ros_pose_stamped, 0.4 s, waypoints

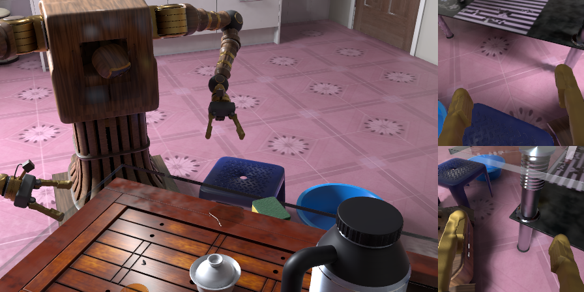R 399 -194 412, 20 90 -39, 92 -31 -25, 100. L 275 342 458, 84 -20 -51, -16 -98 13, 100. Camera 1572 -175 1188, -82 31 -48, 36 93 0
right_pose: {position: {x: 0.3987, y: -0.1937, z: 0.4124}, orientation: {x: -0.717, y: -0.428, z: -0.377, w: 0.400}}
right_gripper: {position: 0.1000}
left_pose: {position: {x: 0.2748, y: 0.3415, z: 0.4580}, orientation: {x: 0.867, y: -0.039, z: 0.487, w: 0.096}}
left_gripper: {position: 0.1000}

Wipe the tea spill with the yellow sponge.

right_pose: {position: {x: 0.3987, y: -0.1938, z: 0.4098}, orientation: {x: -0.717, y: -0.428, z: -0.377, w: 0.400}}
left_pose: {position: {x: 0.2745, y: 0.3418, z: 0.4560}, orientation: {x: 0.867, y: -0.038, z: 0.487, w: 0.096}}
